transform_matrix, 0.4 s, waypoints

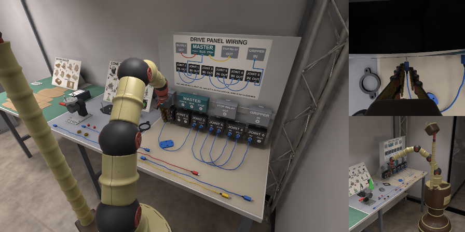R 637 399 79, 18 5 -98, 25 -97 0, 13. Base. Camera -60 -323 736, 62 58 -54, 67 -74 -3
matrix: 0.951 0.250 0.184 0.637 0.245 -0.968 0.048 0.399 0.190 0.000 -0.982 0.079; gripper: 0.013
base: 0.000 0.000 0.000

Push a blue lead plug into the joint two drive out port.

matrix: 0.946 0.251 0.204 0.657 0.245 -0.968 0.056 0.403 0.211 -0.003 -0.977 0.083; gripper: 0.000
